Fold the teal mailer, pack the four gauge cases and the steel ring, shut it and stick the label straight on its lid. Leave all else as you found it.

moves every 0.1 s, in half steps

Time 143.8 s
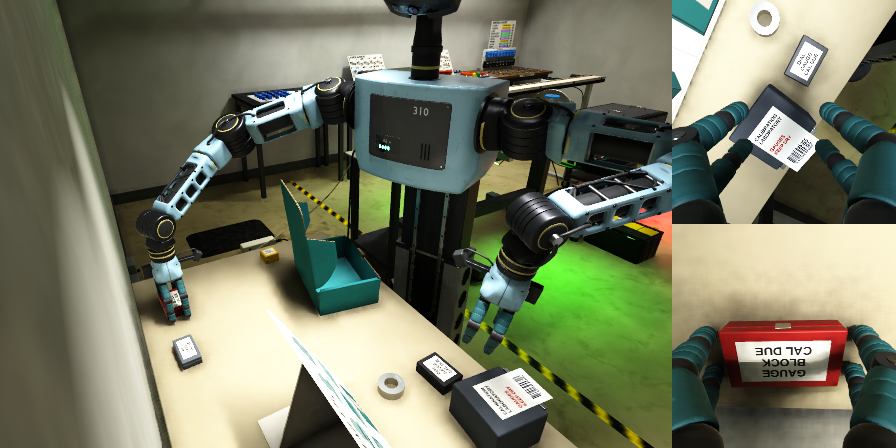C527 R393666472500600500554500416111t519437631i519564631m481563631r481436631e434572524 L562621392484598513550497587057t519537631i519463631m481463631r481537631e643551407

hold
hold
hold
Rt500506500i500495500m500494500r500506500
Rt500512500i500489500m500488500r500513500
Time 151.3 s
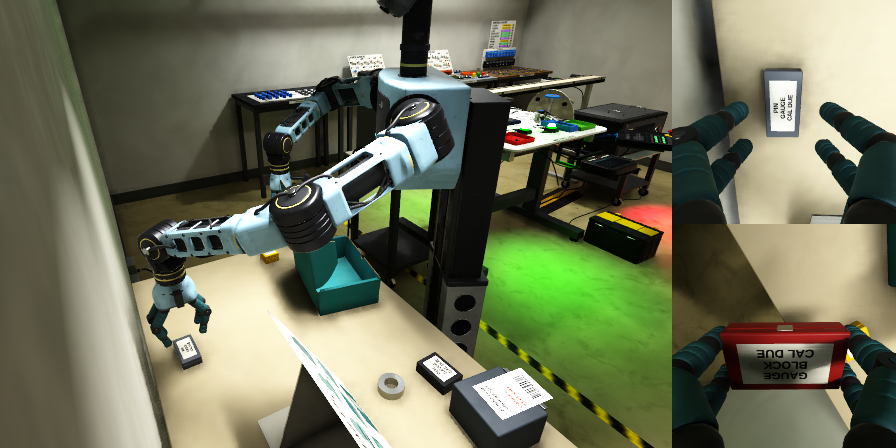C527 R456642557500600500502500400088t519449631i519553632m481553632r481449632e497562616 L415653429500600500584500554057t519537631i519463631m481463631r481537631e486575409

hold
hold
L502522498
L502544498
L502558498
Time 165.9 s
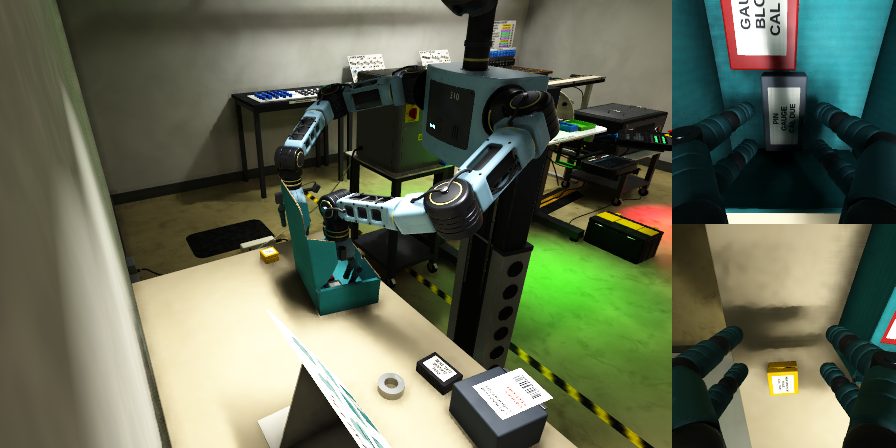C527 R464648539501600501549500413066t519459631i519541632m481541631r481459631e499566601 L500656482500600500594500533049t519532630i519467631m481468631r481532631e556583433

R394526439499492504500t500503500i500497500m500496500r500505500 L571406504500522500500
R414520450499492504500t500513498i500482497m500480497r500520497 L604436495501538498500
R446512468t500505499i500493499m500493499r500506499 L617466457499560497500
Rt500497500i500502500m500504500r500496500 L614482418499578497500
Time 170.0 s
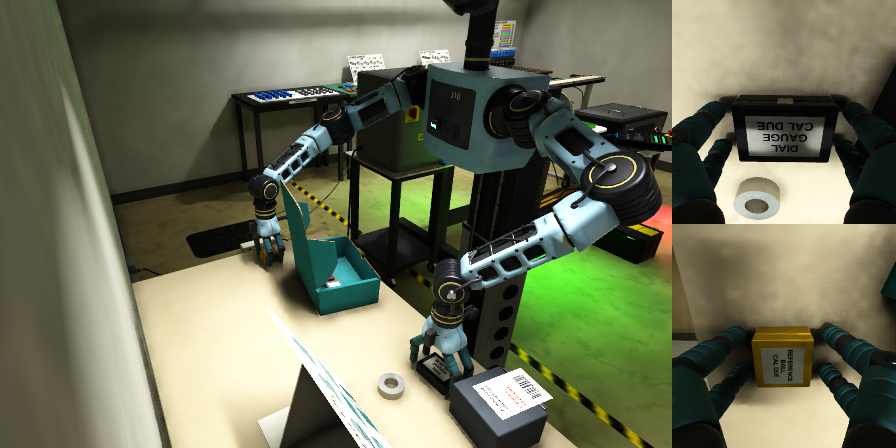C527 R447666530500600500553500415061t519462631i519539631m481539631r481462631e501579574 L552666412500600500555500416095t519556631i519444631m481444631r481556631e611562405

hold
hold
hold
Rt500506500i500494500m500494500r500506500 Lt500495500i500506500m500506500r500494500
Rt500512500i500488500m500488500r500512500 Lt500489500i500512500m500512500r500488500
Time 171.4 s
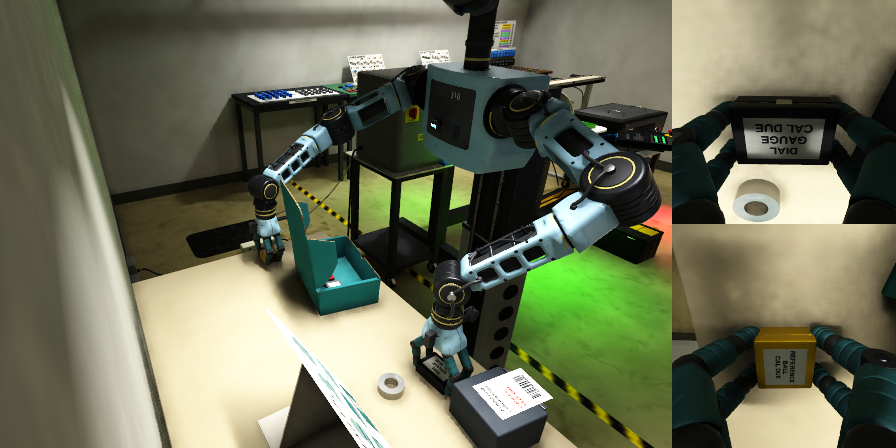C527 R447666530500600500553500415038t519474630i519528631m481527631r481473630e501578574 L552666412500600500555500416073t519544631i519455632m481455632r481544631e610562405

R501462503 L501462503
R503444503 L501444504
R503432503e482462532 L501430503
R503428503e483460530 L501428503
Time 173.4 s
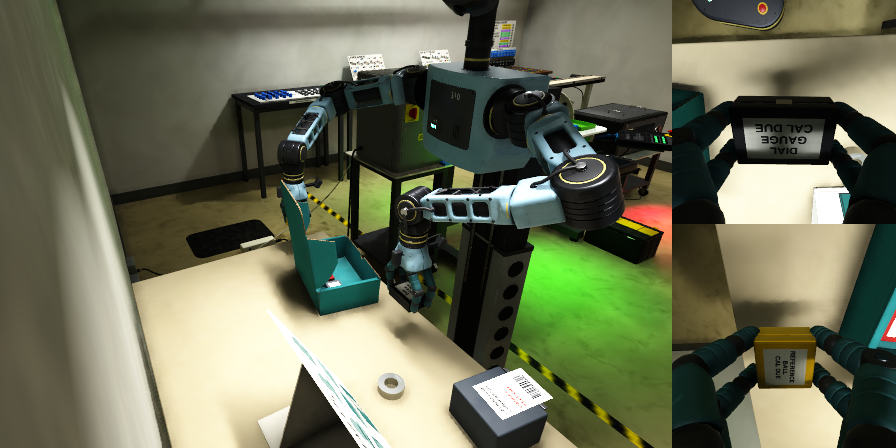C527 R469644544499600500546500411038t519474630i519528631m481527631r481473630e501564609 L539643450501600500545499411073t519544631i519455632m481455632r481544631e595564405

R596492551501520498500 L414496635502512501500
R595492549499518497500 L410496632501512503500
R586492546499516497500 L405496628501512503500
R570492536499514497500 L399498621501512503500
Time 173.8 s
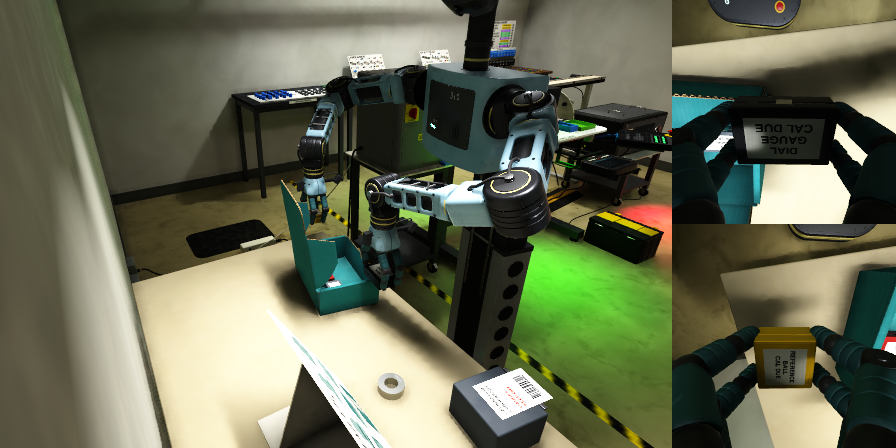C527 R483643551499600499537500407038t519474630i519528631m481527631r481473630e506562620 L525643471501600499539499408073t519544631i519455632m481455632r481544631e572571414

R547494523 L391498614501510503500
L383498607
L379498601501504503500
L378500597501504503500e406502619
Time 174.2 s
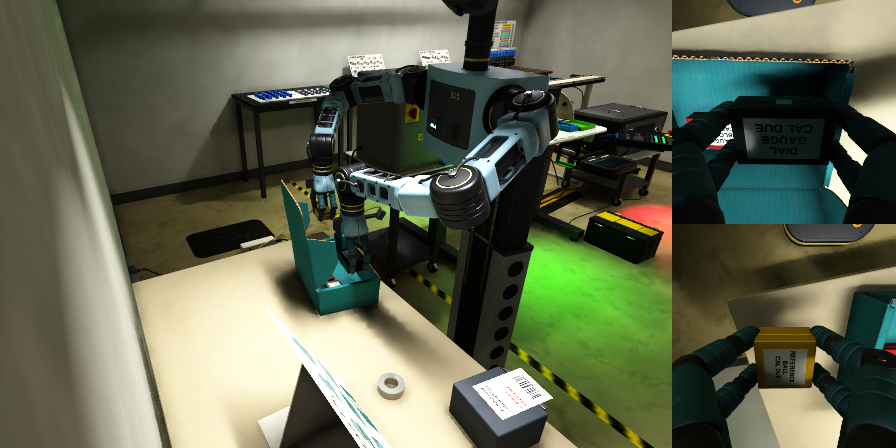C527 R489643554500600499533499406038t519474630i519528631m481527631r481473630e509562624 L507643488501600499535499406073t519544631i519455632m481455632r481544631e554575430

L385510590
L398524578
L427548555
L459568530
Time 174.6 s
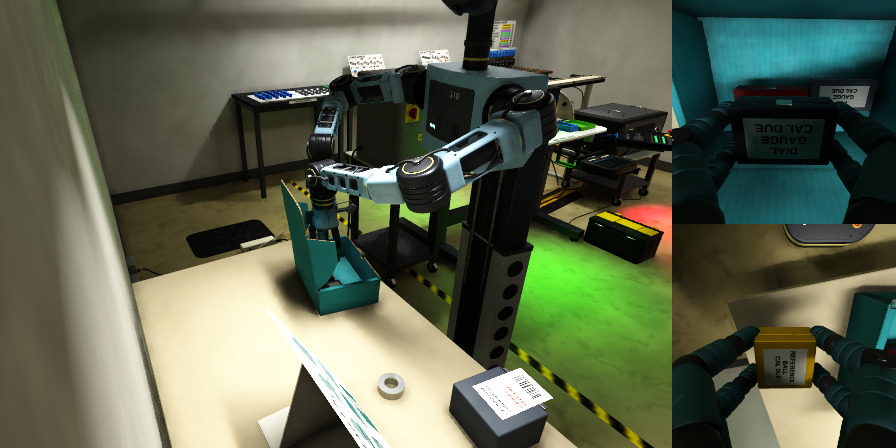C527 R489643554500600499533499406038t519474630i519528631m481527631r481473630e509562624 L490647501502600500533499406073t519544631i519455632m481455632r481544631e543576448

L484574509
L496568499
L500552494
L502536494
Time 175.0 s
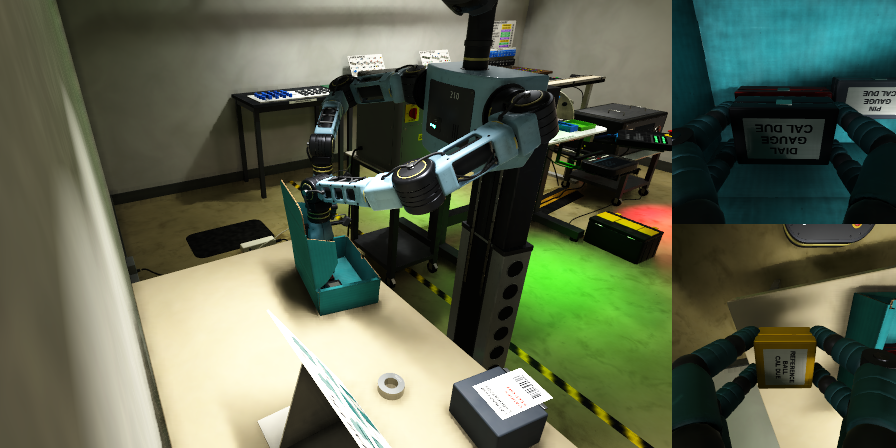C527 R489643554500600499533499406038t519474630i519528631m481527631r481473630e509562624 L488657503501600500533500406073t519544631i519455632m481455632r481544631e543581454

hold
hold
hold
Rt499530487
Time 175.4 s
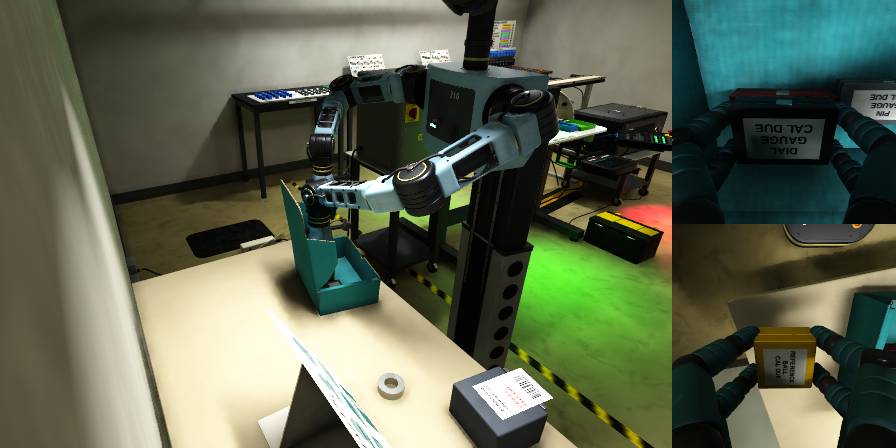C527 R489643554500600499533499406038t519474630i519528631m481527631r481473630e509562624 L488660503500600500533500406073t519544631i519455632m481455632r481544631e543582455

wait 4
R503498497
hold
hold
hold
L503498499500500500500
hold
hold
hold
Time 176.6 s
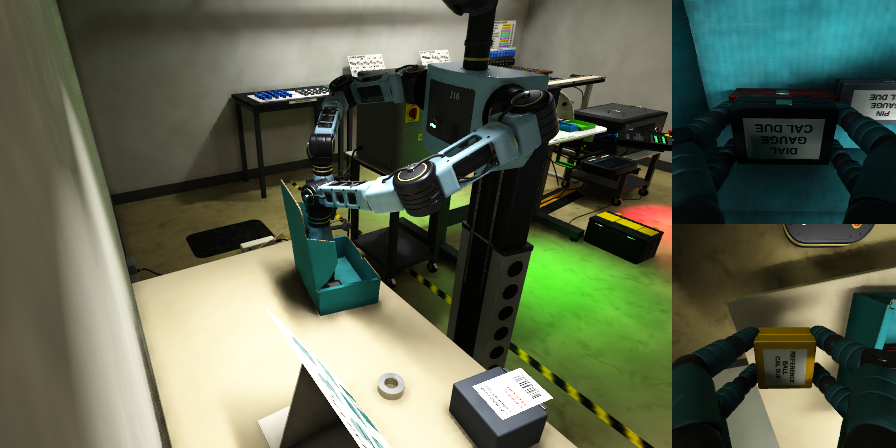C527 R489643554500600499533499406038t518474630i519528631m481528631r481474630e508562624 L488660503500600500533500406073t519545631i519455632m481455632r481545631e543582455

Lt499471496i500545489m500545489r500455489
Lt500488500i500520499m500520499r500480499
Lt500501500i500499500m500499500r500501500
Lt500503500i500497500m500497500r500503500
Lt500504500i500496500m500496500r500504500
Lt500508500i500493500m500493500r500507500
hold
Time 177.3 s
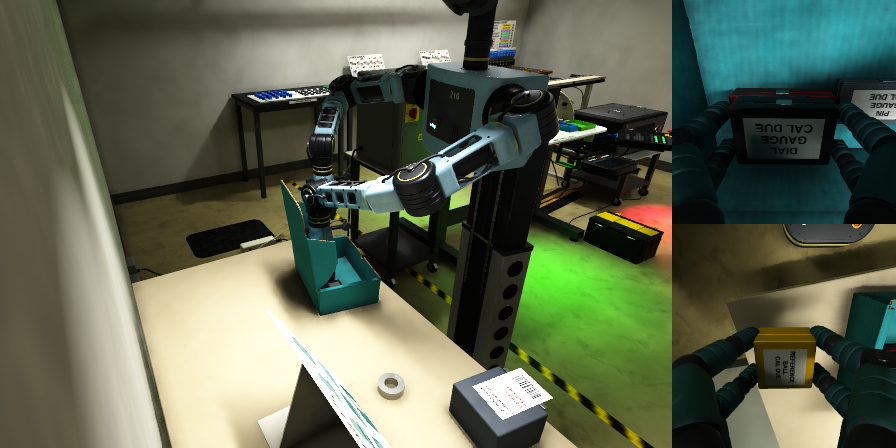C527 R489643554500600499533499406038t518474630i519528631m481528631r481474630e508562624 L488660503500600500533500406087t519552631i519449632m481449632r481550632e543582455

Lt500503500i500497500m500497500
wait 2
L503492499
L505462498
R505498498 L508428496
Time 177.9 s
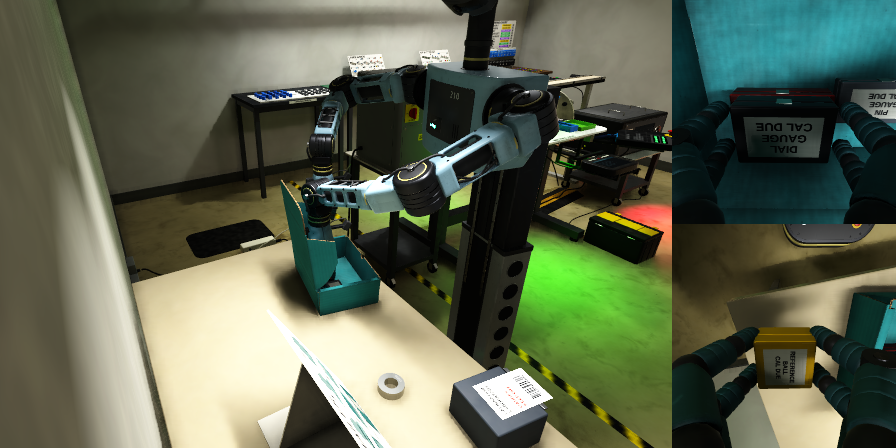C527 R489643554500600499533499406038t518474630i519528631m481528631r481474630e508562624 L488659503500600500533500406090t519553631i519447632m481447632r481553631e543581454

R512498479 L535414479
R521498452502500501500 L569422457500498500500
R532498416 L605446433
R542498383 L626464420499496497500e569484378
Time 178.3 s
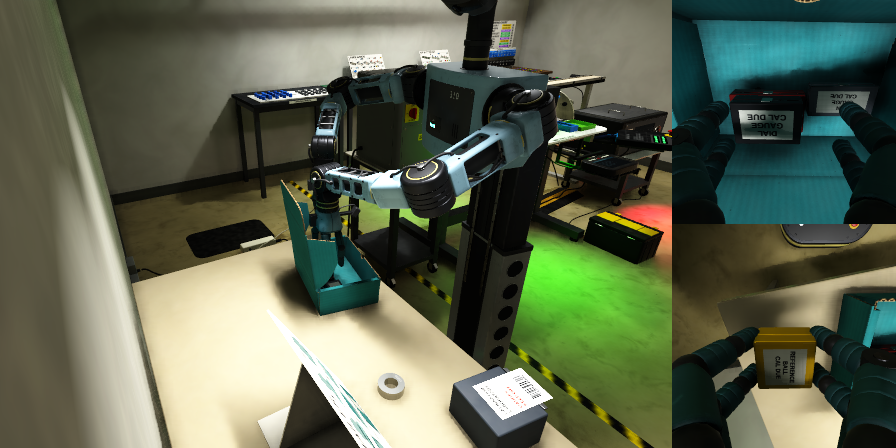C527 R490643551500600500533500406038t518474630i519528631m481528631r481474630e506563619 L493647500499600500534501406090t519553631i519447632m481447632r481553631e547577442

R549498363500500500500 L638478411499492497500e583484381
R554500354 L639484408499490497500
R557500353 L633490397499484497500
R557498353e478524358 L620494386499478496500
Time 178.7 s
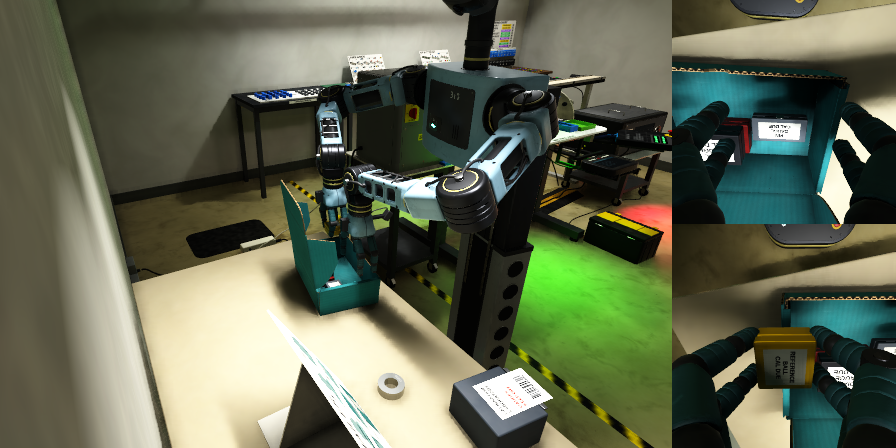C527 R498643527500600501533501406038t518474630i519528631m481528631r481474630e499568600 L515643484498600500538501408090t519553631i519447632m481447632r481553631e561575423

R557498353e489518354 L603496371501474496500
R557498353 L588498360501470498500
R554504354 L574500352501468498500
R554510362 L563500346499468497500
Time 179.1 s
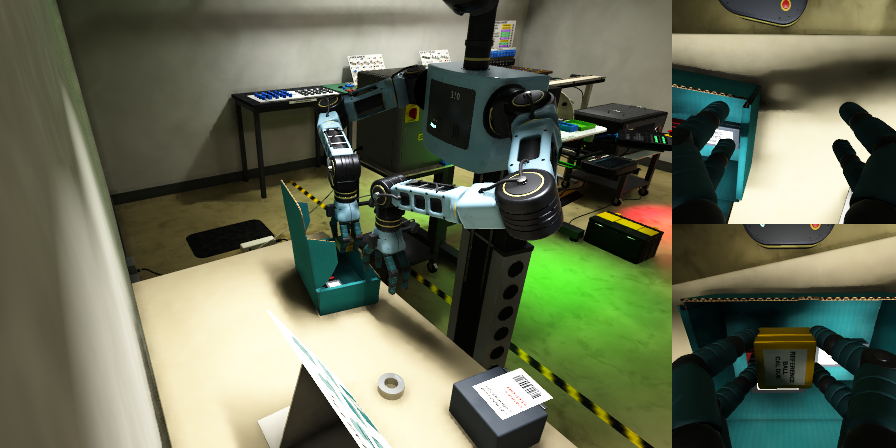C527 R506644504500600501533501406038t518474630i519528631m481528631r481474630e498571577 L530643463499600501552501414090t519553631i519447632m481447632r481553631e582570409

R542534394 L545502344499468497500
R529558432 L524504343499470497500
R513580469 L501514343498470499500
R503590491 L481524345498472499500
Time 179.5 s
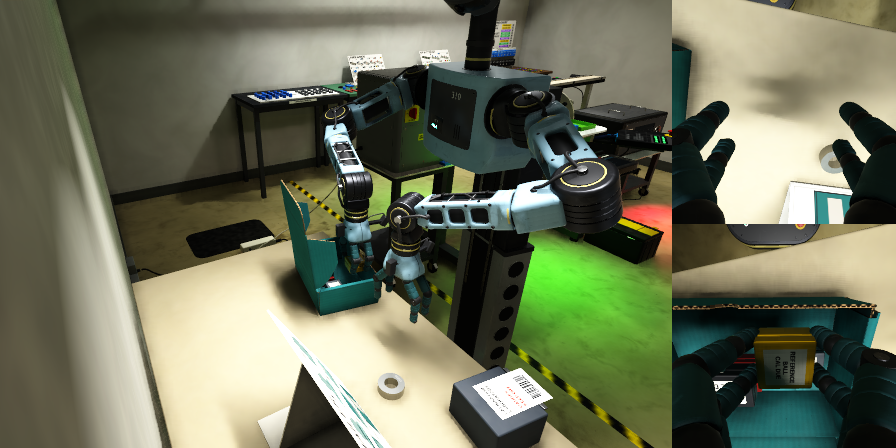C527 R511651490500600501533501406038t518474630i519528631m481528631r481474630e503576563 L534644438500600501565501424090t519553631i519447632m481447632r481553631e598564405

R500586500t501530488i500453472m500453472 L470534347498474499500
R499576502 L463538349498474499500e485502501
R501556504 L465536366497476501500
R501538504 L470530387497480501500
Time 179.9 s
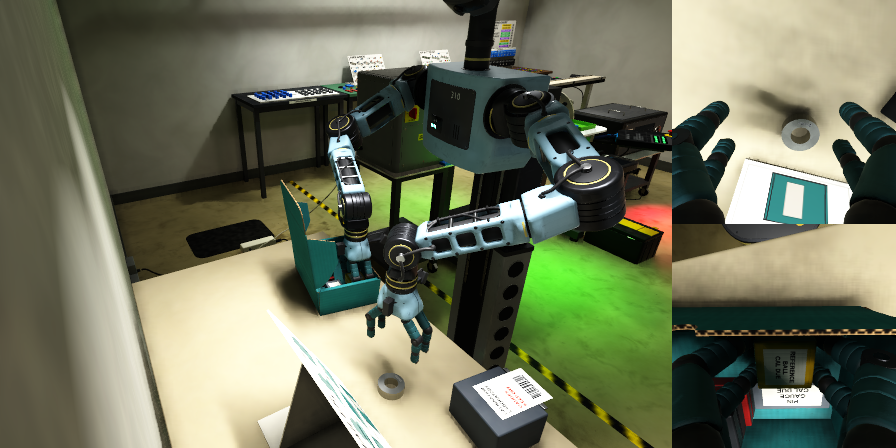C527 R511663489500600501533501406038t519474630i519528631m481527631r481473630e506582561 L529650414501600501575500434090t519553631i519447632m481447632r481553631e598564405

R501520504 L480520425
hold
hold
L499500497
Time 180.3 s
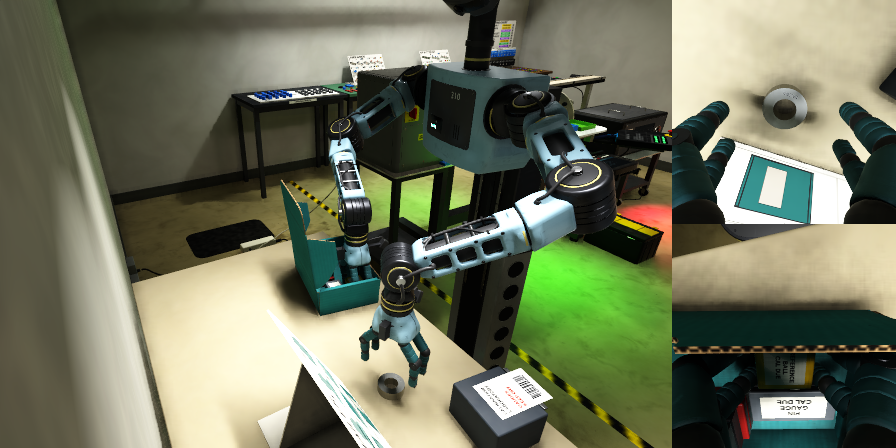C527 R511666489500600500533500406038t519474630i519528631m481527631r481473630e507583561 L526653405500600501579500438090t519553631i519447632m481447632r481553631e596565405

hold
hold
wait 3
R500500506
hold
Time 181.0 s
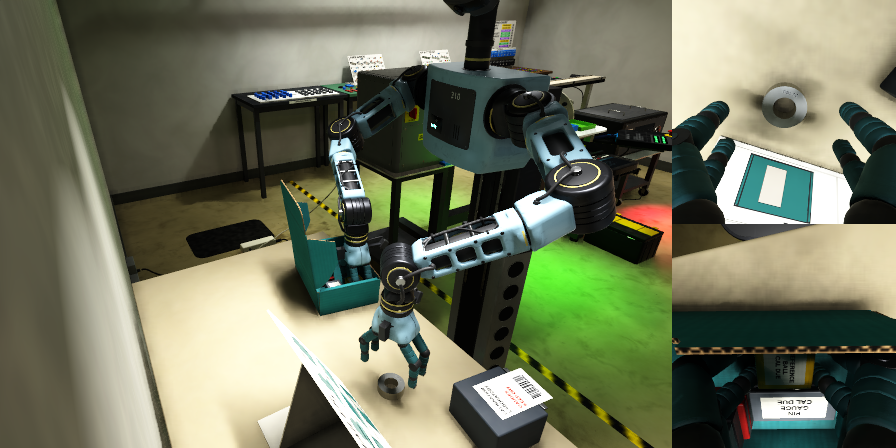C527 R511666489500600500533500406038t519474630i519528631m481527631r481473630e507583561 L526653404500600500579500438090t519553631i519447632m481447632r481553631e596565405

hold
hold
hold
Rt500518494i500468487m500469487r500530488 L501522503t500491500i500508500m500508500r500492500
Rt500503499i500494499m500494499r500505499 L501544503t500488500i500510500m500510500r500489500
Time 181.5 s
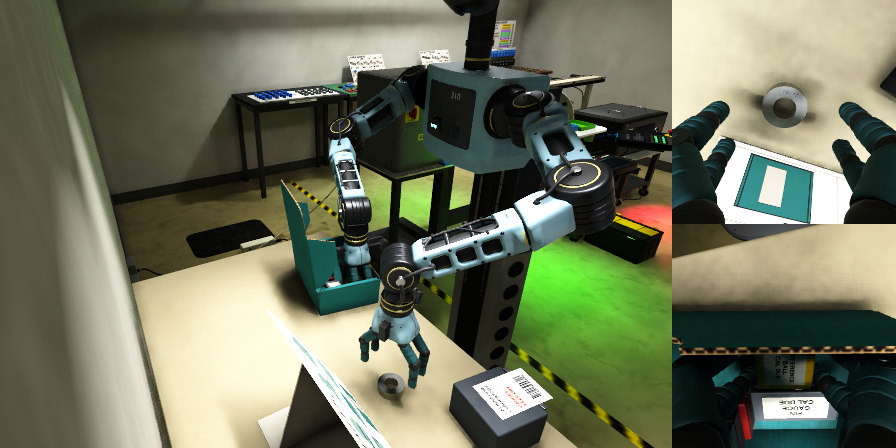C527 R511666490500600500533500406038t519474630i519528631m481528631r481473630e507583561 L526653404500600500579500438086t519551631i519448632m481448632r481552632e595565405

R501496503t500498500i500502500m500502500r500498500 L502558501t500489500i500510500m500510500r500489500
R501486503t500497500i500504500m500504500r500497500 L500556500t500496500i500509500m500509500r500491500
R501456503t500494500i500506500m500506500r500494500e486474503 L501550503t500496500i500503500m500503500r500496500
R501422504t500493501i500506500m500506500r500493500 L501544503i500504500m500504500r500496500
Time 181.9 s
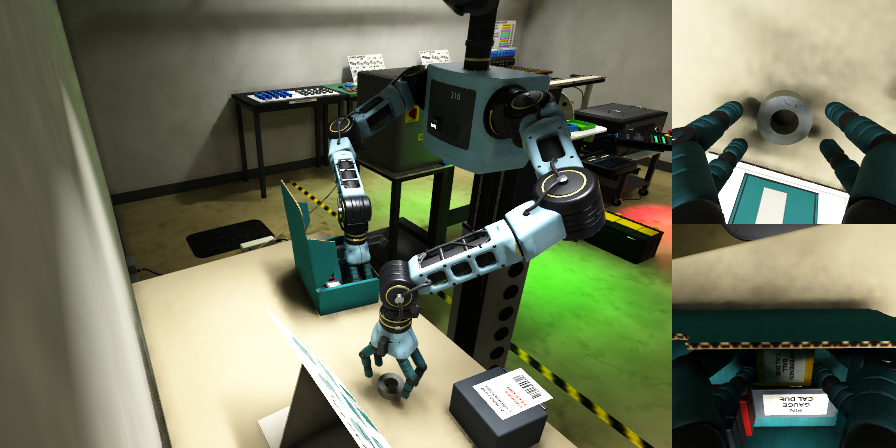C527 R511664490500600500533500406046t519470630i519532631m481532631r481470631e506582562 L526662404501600501579500438066t519541631i519459632m481459632r481541632e592569406

R500392511i500504500m500504500r500495500 L501530503t500495499i500506499m500506499r500494499
R496382522 L501516503t500485498i500523496m500523496r500478496
R484400562 Lt500495499i500507499m500507499r500493499
R471430604 Lt500504500i500495500m500495500r500505500
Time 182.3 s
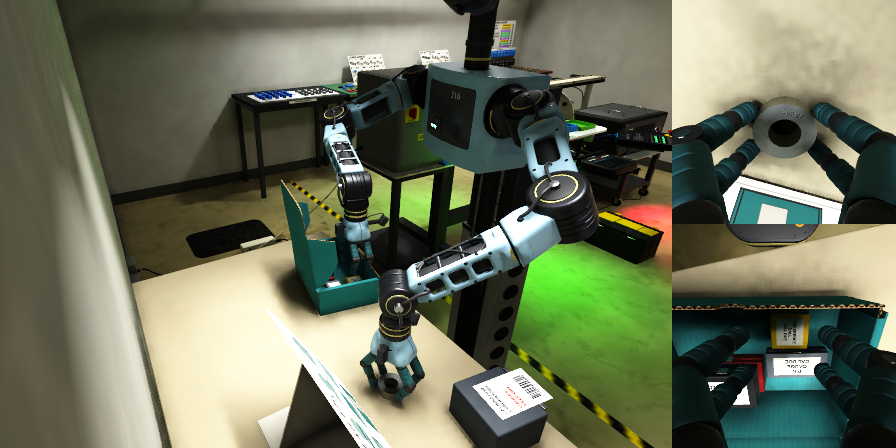C527 R511650491499600499533500406055t519464631i519536631m481535631r481465631e501575567 L526666404500600500579500438044t519531630i519471630m481471630r481529630e591570407

R461458639501496498500e469464633 Lt500509501m500488501r500512501
R457472657501492498500e480462650 Lm500492501r500509501
R457476663503482499500 Lr500504500
R458478664503472499500 Lr500501500
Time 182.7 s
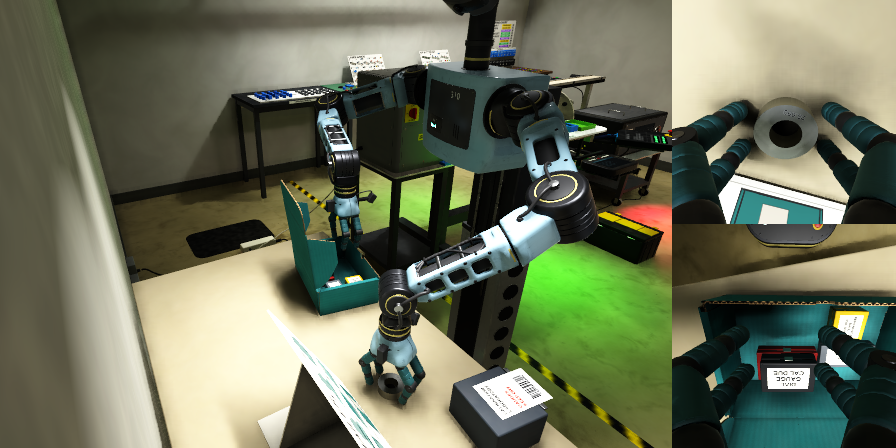C527 R504642514500600499537499407055t519464631i519536631m481535631r481465631e497569589 L526666405500600500579500438060t519538631i519462631m481462631r481539631e591570407

R458478664502462501500
R459476662502456501500
R463478644502460501500
R470484619503466499500
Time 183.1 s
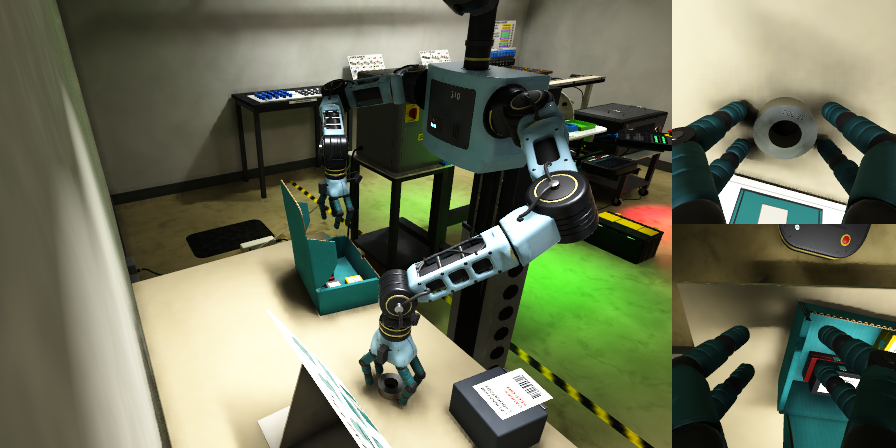C527 R498638539499600499555499417056t519464631i519536631m481535631r481465631e502563613 L526666404500600500579500438060t519539631i519462631m481461631r481539631e591570407

R481490578503478499500
L502500501
hold
hold
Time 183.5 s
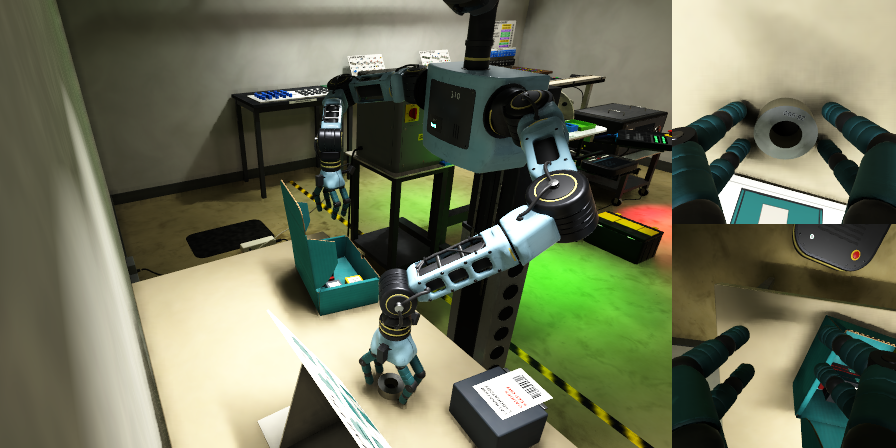C527 R495637548500600499563500422055t519464631i519536631m481535631r481465631e506561621 L526666405500600500579500438060t519539631i519462631m481461631r481539631e591571407

hold
hold
Lt500494500i500506500m500506500r500494500
Lt500488500i500512500m500512500r500488500
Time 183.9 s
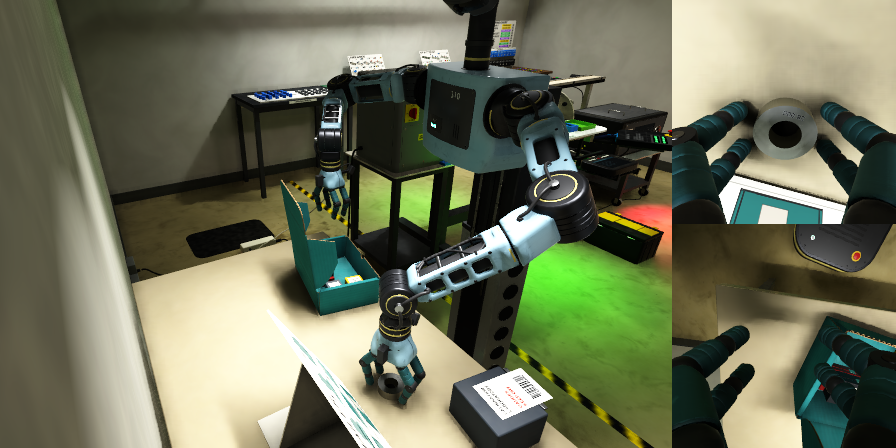C527 R495637548500600500563500422055t519464631i519536631m481535631r481465631e506561621 L526666405500600500579500438055t519535631i519464631m481464631r481536631e591571407

Lt500488500i500512500m500512500r500488500
Lt500497500i500505500m500505500r500495500
Lt500487497i500521495m500521494r500479495
Lt500475491i500536484m500537484r500463484
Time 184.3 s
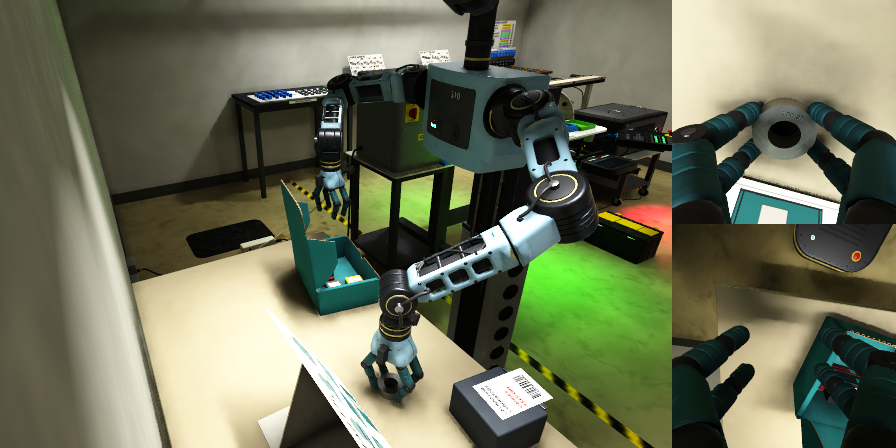C527 R495637548500600500563500422055t519464631i519536631m481535631r481465631e506561621 L526667404500600500579500438034t519526631i519475631m481474631r481527631e591571407

Lt500468485i500545473m500546472r500454473
Lt499475489i500537481m500539480r500461480
L502496501t499482493i500529487m500530487r500470487
L502488501t499486496i500524491m500525491r500475491
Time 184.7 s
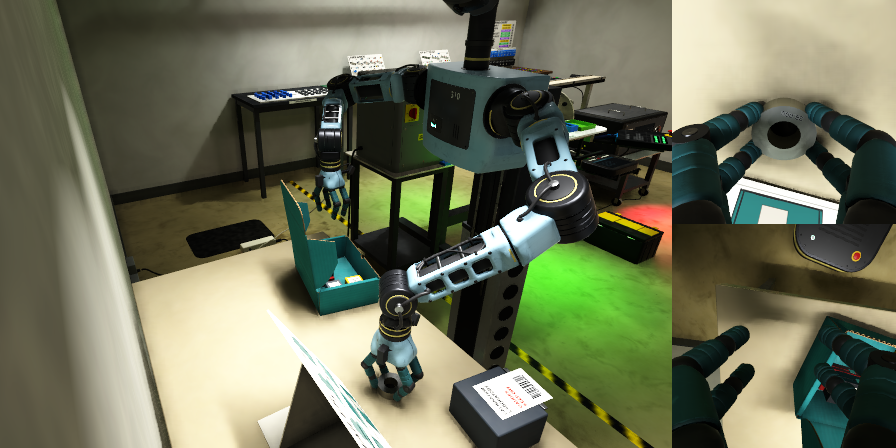C527 R495637548500600500563500422055t519464631i519536631m481535631r481465631e506561621 L526667404500600500579500438032t519524630i519476630m481475631r481525630e591571407

L502478501i500523491r500476491
L501460503
L501444503r500475491
L501430503
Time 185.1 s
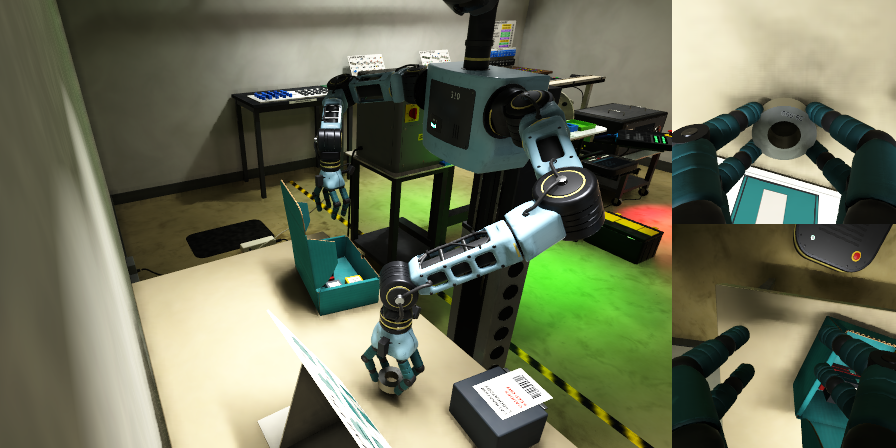C527 R495637548500600500563500422055t519464631i519536631m481535631r481465631e506561621 L526661404500600500579500438033t519525630i519476630m481474631r481526630e593569406

L501428503t499483494i500527489m500529488r500472489
L501444503t499480493i500530486m500532485r500468486
Lt499478492i500533484m500535483r500465484
hold
